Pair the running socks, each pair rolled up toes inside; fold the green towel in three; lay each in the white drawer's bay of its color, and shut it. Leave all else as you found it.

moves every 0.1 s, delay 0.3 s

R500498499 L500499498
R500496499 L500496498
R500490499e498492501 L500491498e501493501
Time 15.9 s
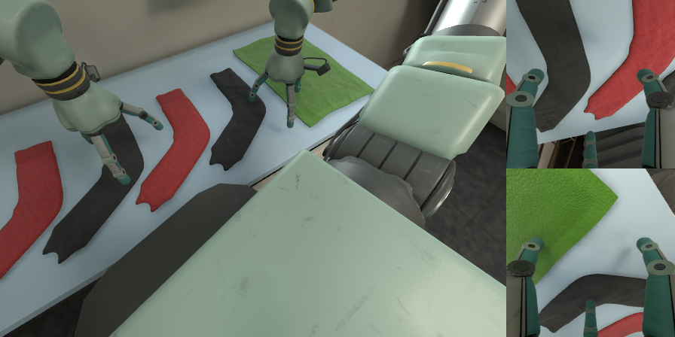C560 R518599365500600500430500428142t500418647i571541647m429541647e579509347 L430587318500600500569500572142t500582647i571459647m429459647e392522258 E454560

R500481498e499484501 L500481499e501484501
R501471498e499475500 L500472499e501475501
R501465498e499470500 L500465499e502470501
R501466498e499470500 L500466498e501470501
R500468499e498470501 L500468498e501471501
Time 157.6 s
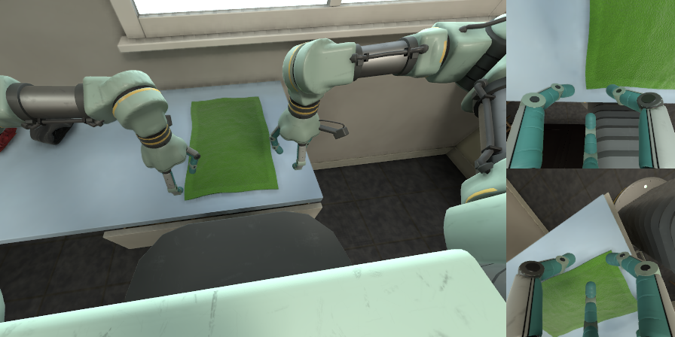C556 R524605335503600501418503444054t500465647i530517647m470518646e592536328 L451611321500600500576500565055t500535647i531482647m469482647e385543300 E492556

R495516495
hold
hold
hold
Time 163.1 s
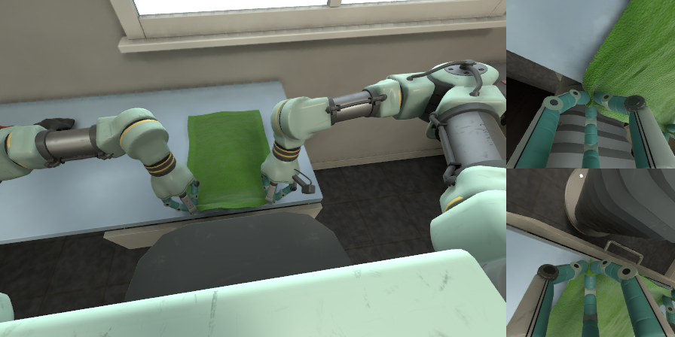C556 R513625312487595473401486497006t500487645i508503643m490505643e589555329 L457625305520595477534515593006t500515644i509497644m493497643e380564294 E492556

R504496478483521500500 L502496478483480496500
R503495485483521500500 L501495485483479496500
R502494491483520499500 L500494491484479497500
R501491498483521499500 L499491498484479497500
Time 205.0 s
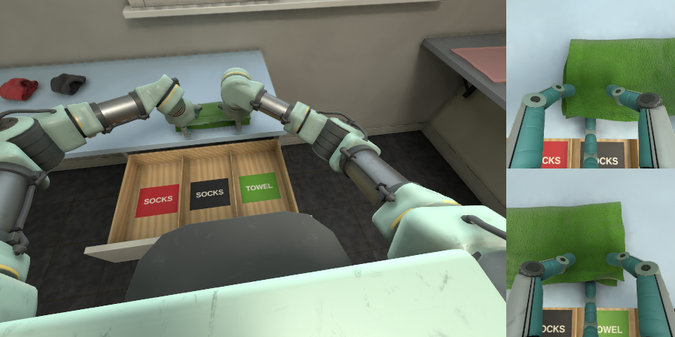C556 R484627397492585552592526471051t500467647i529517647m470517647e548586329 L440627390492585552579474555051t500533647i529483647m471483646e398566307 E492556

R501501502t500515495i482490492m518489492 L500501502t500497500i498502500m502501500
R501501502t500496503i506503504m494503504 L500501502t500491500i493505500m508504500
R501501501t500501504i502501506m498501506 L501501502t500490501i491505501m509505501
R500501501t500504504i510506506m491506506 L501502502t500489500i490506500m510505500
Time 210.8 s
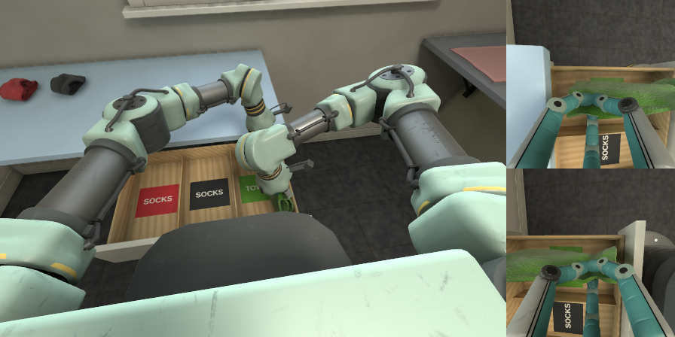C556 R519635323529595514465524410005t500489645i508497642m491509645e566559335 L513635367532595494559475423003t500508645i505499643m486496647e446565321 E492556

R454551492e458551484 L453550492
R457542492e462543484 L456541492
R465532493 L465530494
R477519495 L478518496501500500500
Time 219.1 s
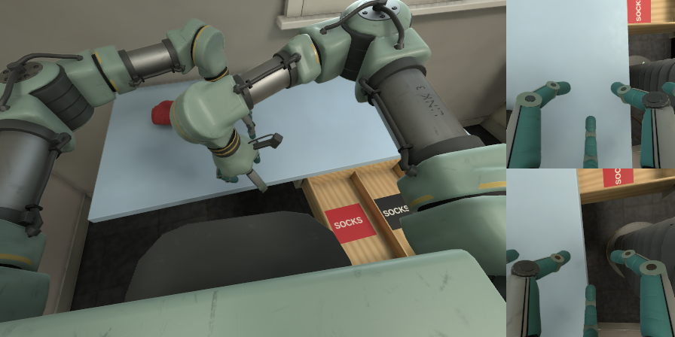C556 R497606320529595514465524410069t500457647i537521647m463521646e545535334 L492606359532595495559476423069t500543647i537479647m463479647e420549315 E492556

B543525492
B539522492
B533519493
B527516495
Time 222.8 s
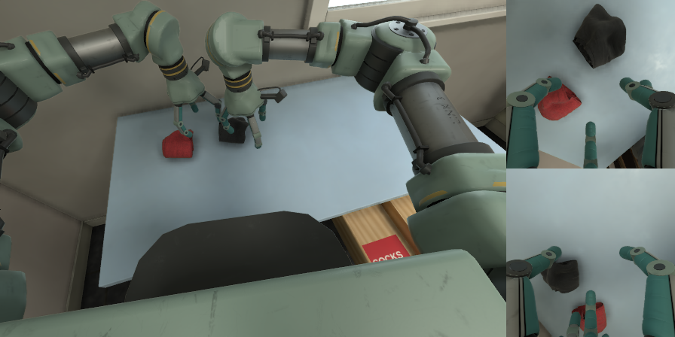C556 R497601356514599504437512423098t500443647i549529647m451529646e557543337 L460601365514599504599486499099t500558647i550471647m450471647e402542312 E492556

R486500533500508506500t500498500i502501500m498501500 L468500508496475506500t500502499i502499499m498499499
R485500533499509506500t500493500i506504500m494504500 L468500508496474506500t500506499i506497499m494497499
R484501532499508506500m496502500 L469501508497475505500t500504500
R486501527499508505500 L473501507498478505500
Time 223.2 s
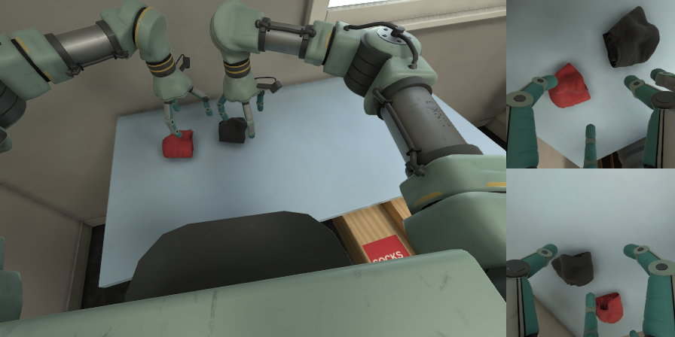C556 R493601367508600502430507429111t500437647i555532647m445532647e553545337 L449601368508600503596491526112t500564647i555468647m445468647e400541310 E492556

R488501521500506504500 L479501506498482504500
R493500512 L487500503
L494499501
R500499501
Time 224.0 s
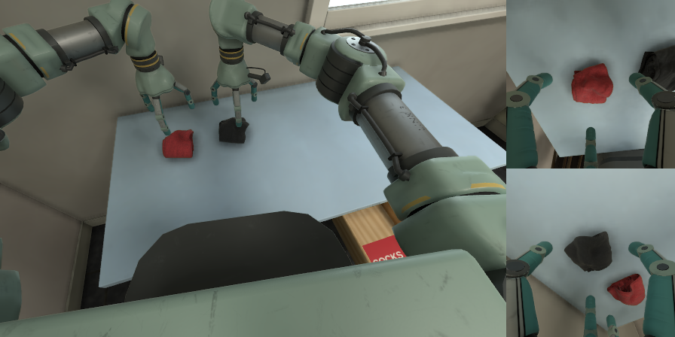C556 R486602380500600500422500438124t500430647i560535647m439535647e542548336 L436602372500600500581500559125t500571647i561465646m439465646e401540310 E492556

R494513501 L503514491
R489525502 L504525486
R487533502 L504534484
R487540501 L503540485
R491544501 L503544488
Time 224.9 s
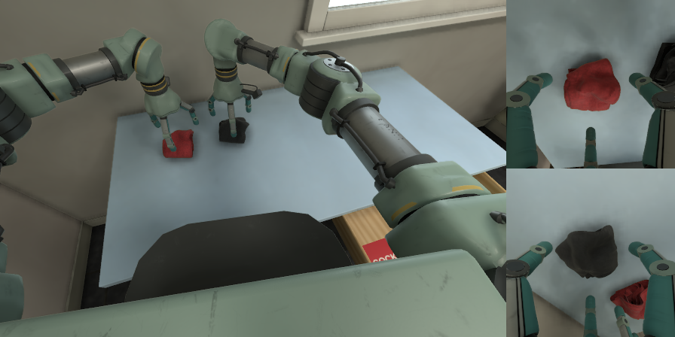C556 R481617382500600500422500438125t500430647i560535647m439535647e535556335 L437617367500600500581500559125t500571647i561465646m439465646e398547309 E492556

R501517498 L501517499
hold
hold
Rt500505500i498498500m503498500 Lt500494500i496502500m505502500
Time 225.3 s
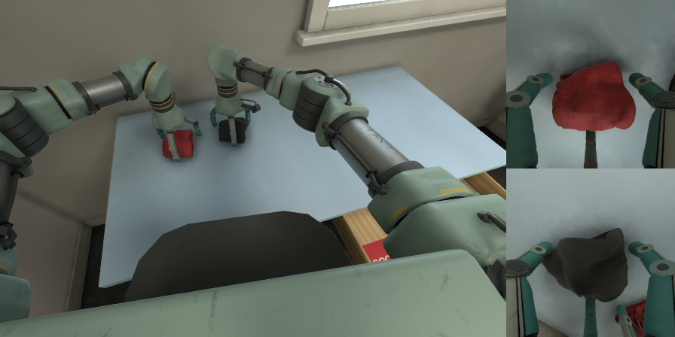C556 R481629382500600500422500438125t500430647i560535647m439535647e533564333 L437629366500600500581500559125t500571647i561465646m439465646e398556309 E492556

Rt500513500i491494500m510494500 Lt500487500i489506500m511506500
Li489506500m511506500
Ri491495500m510495500 Li489506500m511507500
Rt500504500i491495500m510495500 Lt500496499i489506500m511506500
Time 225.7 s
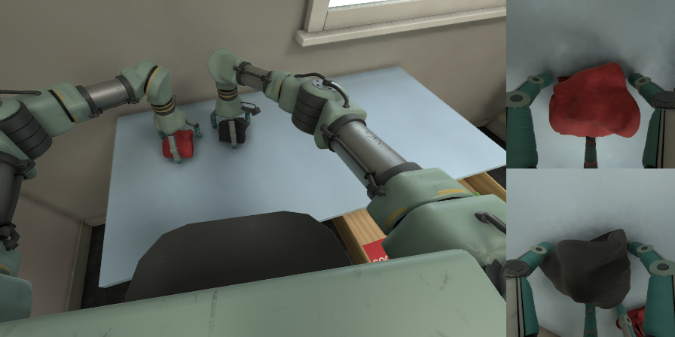C556 R481630382500600500422500438121t500432647i560535647m440534647e533565333 L437630366500600500581500559120t500568647i559466646m441466646e398557309 E492556

Rt500503500i491495500m510494500 Lt500497500i489506500m511506500
Rt500505500i491495500m510494500 Lt500495500i489506500m511506500
Rt500507500i490494500m510494500 Lt500492500i489506500m511506500
Rt500508500i490494500m510494500 Lt500491500i490506500m510506500
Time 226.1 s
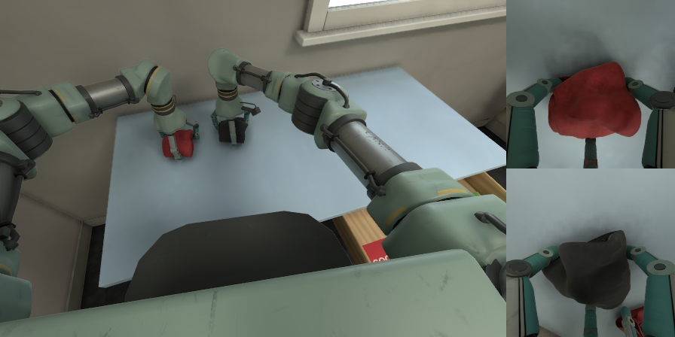C556 R481630382500600500422500438096t500443647i549528647m453527647e532565333 L437630366500600500581500559092t500557646i546474646m455474646e398557309 E492556

Rt500508500i490494500m510494500 Lt500491500i491505500m509505500
Rt500511500i490494500m505497500 Lt500488500i496503500m504502500
Rt500512500i495497500m505497500 Lt500488500i497502500m503502500
Rt500511500i495497500 Lt500499500i498501500
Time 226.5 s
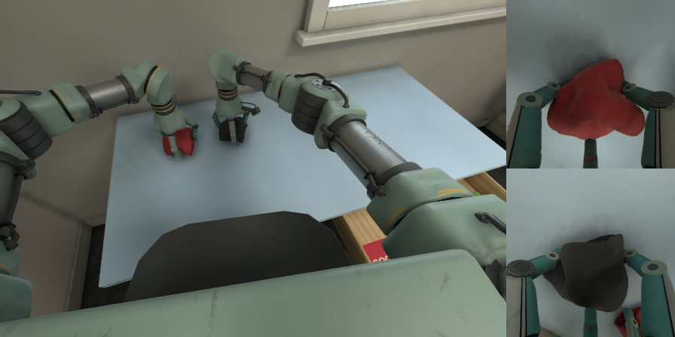C556 R481630382500600500422500438074t500451647i538522647m464521647e532565333 L437630366500600500581500559068t500548647i534480647m466480646e398557309 E492556

Rt500503499i494497498m507496498 Lt500497499i491505498m508505498
Rt500505498i488493497m513493497 Lt500494498i487508496m513508496
Rt500508498i485492496m515491496 Lt500491498i486508496m514508496
R502497498t500508498 L501497499t500492498
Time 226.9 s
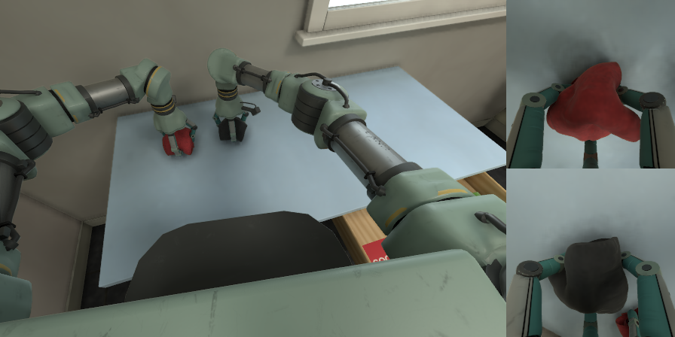C556 R481630382500600500422500438057t500463647i532518647m469518647e532565333 L437630366500600500581500559057t500540647i531482647m470482646e398557309 E492556

R502490498i493496498m507496498 L501489499t500495499i494503499m506503499
R502480499t500503500i497498500m503499500 L501478499t500498501i498501501m502501501
R501462499t500501501i500500501m500500501 L501460499t500500501i500499502m500500502
R503447498t500500501i501501501m499501502 L503445498i501499501
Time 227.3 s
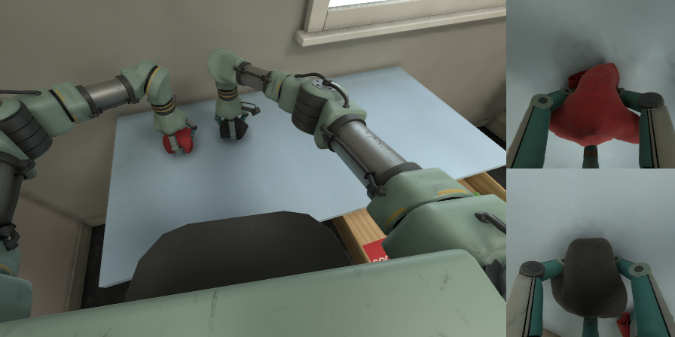C556 R481630382500600500422500438033t500469645i519511644m482510644e532565333 L437630366500600500581500559033t500532645i518490643m482490643e398557309 E492556

R509438497 L512436495i500500501m500500501
R520438496i500500501 L524437491t500500501i500500501m500500501
R536450495 L541451485i500500501
R551464493i500500501m500500501 L555467481
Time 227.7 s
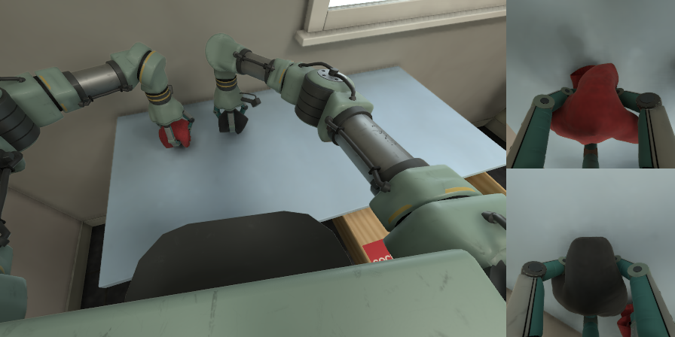C556 R481620382500600500422500438034t500470646i520511645m481511645e534561334 L438619366500600500581500559034t500531646i519489645m481489645e397552309 E492556

R562479492 L565483478
R567489491 L570492476t500499500
R569495491 L571496475
R570497491 L571497475e542506518
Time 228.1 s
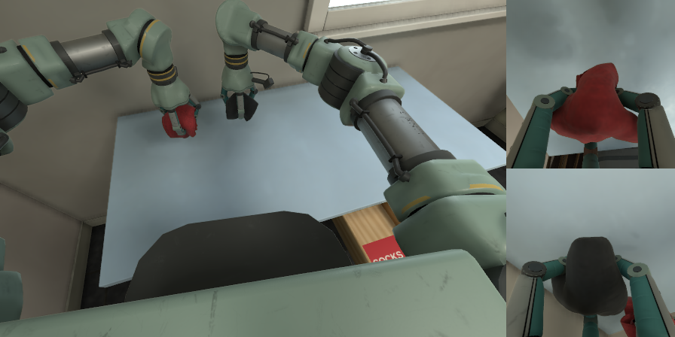C556 R491605381500600501422500438035t500470646i521512646m481511646e544552337 L449605362500600500581500559035t500532647i520489646m480489646e400542310 E492556

R570498490 L571498475e546509518
R569498490 L571498475
R569498491 L571498475
R569498491 L571498475
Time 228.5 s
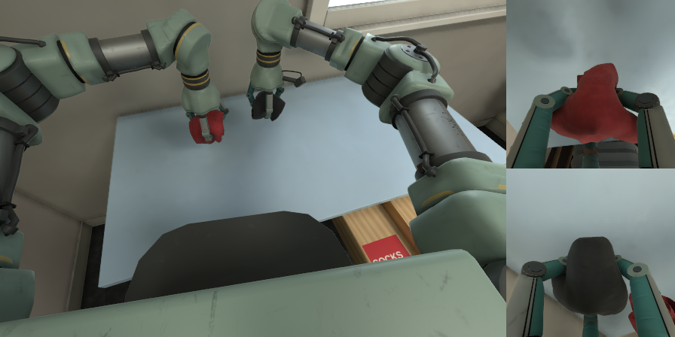C556 R511603378500600500422500438036t500470646i521512647m480511647e565551336 L470603355500600500581500559035t500531647i520489646m480489646e410541315 E492556

R569498491 L571498475
R567497491 L569498476
R558498492 L559498478
R546498493 L547498482
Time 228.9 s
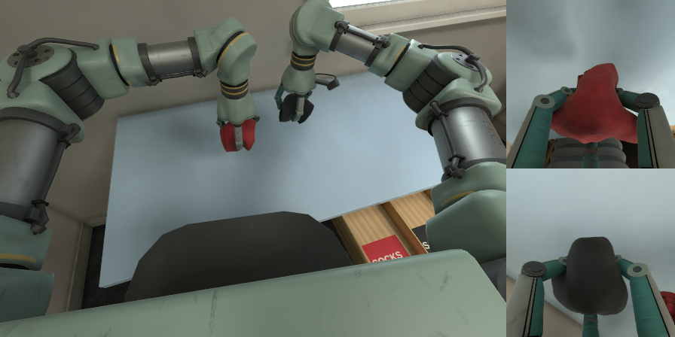C556 R532604376500600500422500438036t500470646i521512647m480511647e584552331 L492604348499600500581501559035t500531647i520489646m480489646e425544320 E492556

R529498495 L529498488
hold
Rt500500501
L500499498
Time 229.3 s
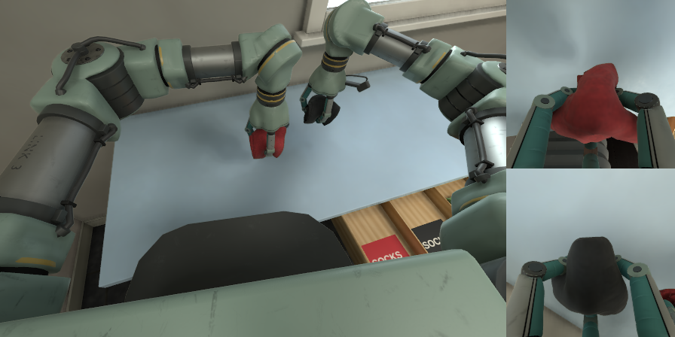C556 R549604374499600500422500438036t500470646i521512647m480511647e597553324 L509604342499600500581501559035t500531647i520489646m480489646e440544322 E492556

hold
Rt500501500
hold
hold
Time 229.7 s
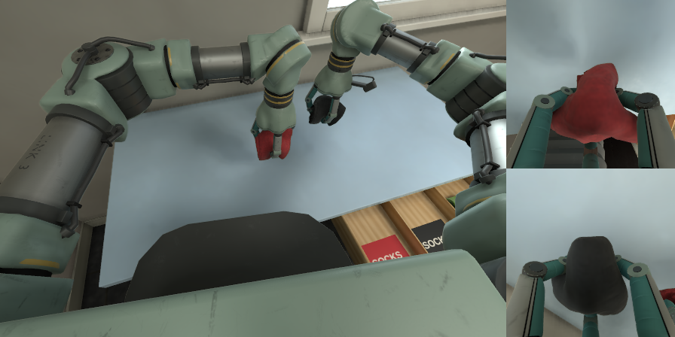C556 R552604374500600500422500438036t500469647i521512647m480511647e600553323 L512604341500600500581500559035t500531647i520489646m480489646e444544322 E492556

R498498498
R497498498 L498499499
Ri499499500
hold
hold
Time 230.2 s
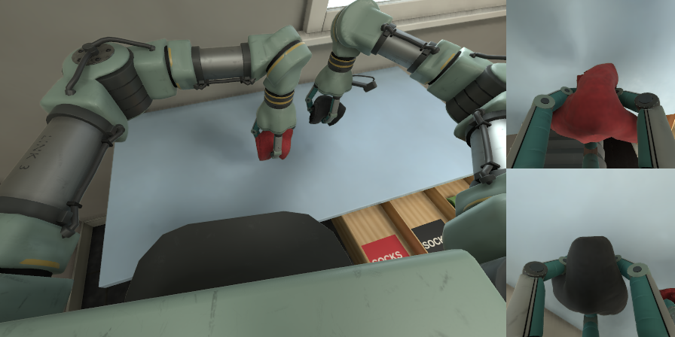C556 R552604374500600500422500438036t500469647i521512647m480511647e600553323 L512604341500600500581500559035t500531647i520489646m480489646e444544322 E492556

R499498499m502499499
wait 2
B500500499
B499498492
B497495480
L500498498 B494492466
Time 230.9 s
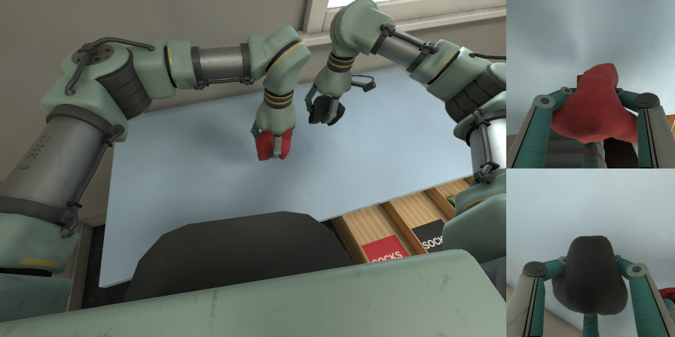C556 R552604374500600500422500438035t500469647i521512647m481511646e600553323 L512604341500600500581500559035t500531647i520489646m480489646e444544322 E492556

B492489454
B491486443
B489484433
B488483426
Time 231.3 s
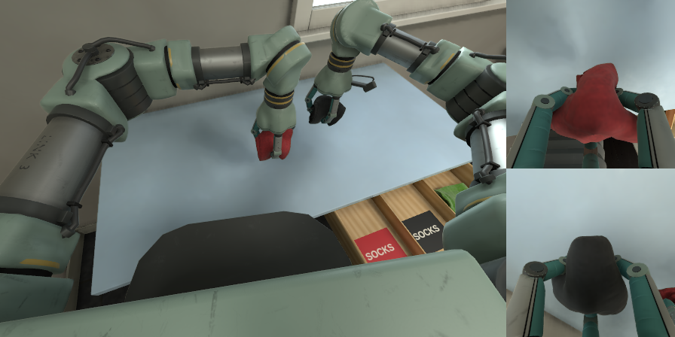C556 R552604373500600500422500438035t500469647i521512647m481511646e599552324 L512604341500600499581500559035t500531647i520489646m480489646e443544321 E492556

B486482420
B486481417
B486480416
B486480417
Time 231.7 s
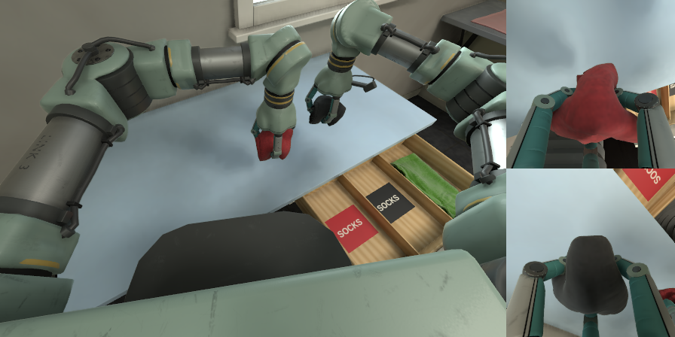C556 R552604373500600500422500438035t500469647i521512647m481511646e597552325 L512604341500600500581501559035t500531647i520489646m480489646e441544321 E492556

B487481420
B487483426
B489485434
B491487444
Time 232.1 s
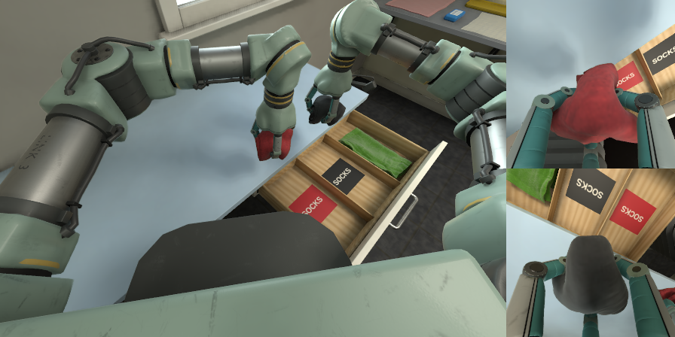C556 R552604373500600500422500438035t500469647i521512647m481511646e596552326 L512604341500600500581501559035t500531647i520489646m480489646e440544321 E492556

B493490455
B495492467
B497495480
hold
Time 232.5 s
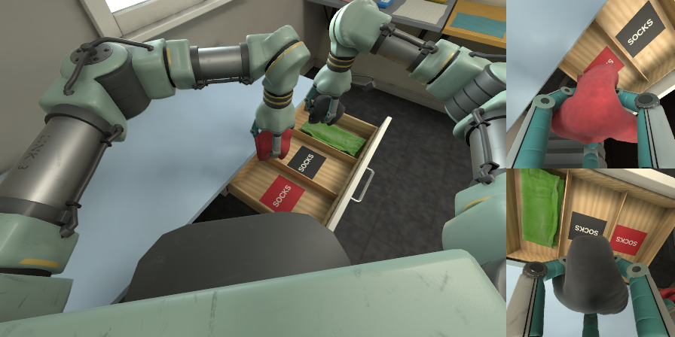C556 R551604374500600500422500438035t500469647i521512647m481511646e597552325 L511604341500600500581500559035t500531647i520489646m480489646e441544322 E492556

hold
hold
hold
hold
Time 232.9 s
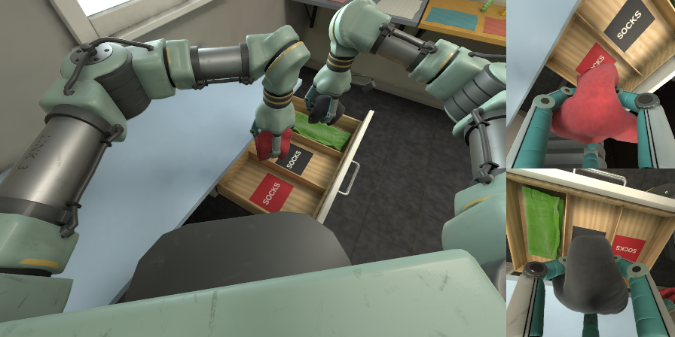C556 R551604374500600500422500438035t500469647i521512647m481511646e599552323 L511604341500600500581501559035t500531647i520489646m480489646e443544322 E492556

hold
hold
hold
hold
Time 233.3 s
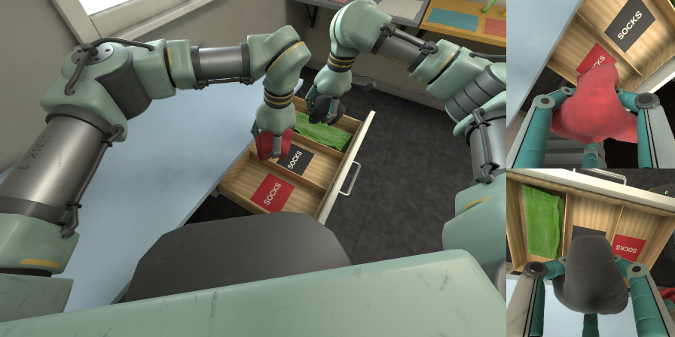C556 R552604374500600500422500438035t500469647i521512647m481511646e600552323 L512604341500600500581500559035t500531647i520489646m480489646e444544322 E492556

R503509497 L501510498
R507522495 L505523497
R511541493 L507542497
R511554493 L508555497
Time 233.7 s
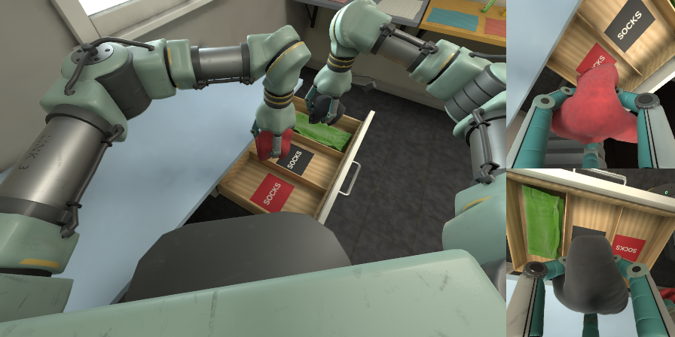C556 R552604374500600500422500438035t500469647i521512647m481511646e600553323 L512604341500600500581500559035t500531647i520489646m480489646e444544322 E492556

R508564494 L505565498
R505568496 L503569498
R501570497 L501570498
R500571498 L500570498
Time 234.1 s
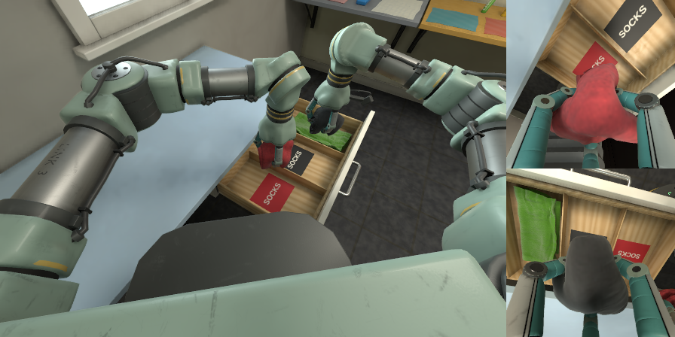C556 R555616372500600500422500438035t500469647i521512647m481511646e602559321 L514616341500600500581501559035t500531647i520489646m480489646e446551322 E492556

R499571498 L499571498e508551488
R500571498 L499571498e510551486
R500571498 L499571499e512551483
R500569498 L499569499
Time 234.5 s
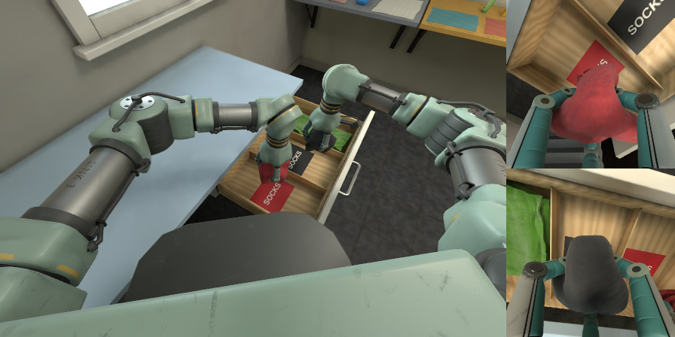C556 R556638372500600499422500438035t500469647i521512647m481511646e602571318 L515638341500600499581501559035t500531647i520489646m480489646e448565321 E492556

R499557498 L499557499
R499542498m500499500 L499542498
R499524499t500495500i506504500m494504501 L499524498t500505500i506496501m494496501
Rt500485501i517510501m481511502 Lt500515500i518490501m482489501
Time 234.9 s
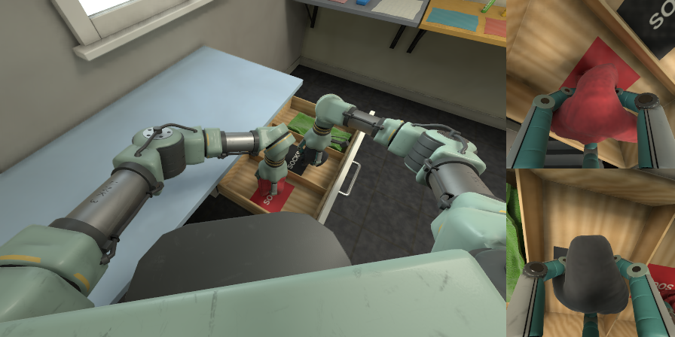C556 R556660372500600499422499438035t500469647i521512647m481511646e597583316 L514660341500600499581501559035t500531647i520489646m480489646e451580316 E492556

R499503499t500478500i524514500m474515500 Lt500521500i526485500m474485500
R500499499t500482499i521512499m477513499 Lt500518500m478487499
Lt500510500
hold
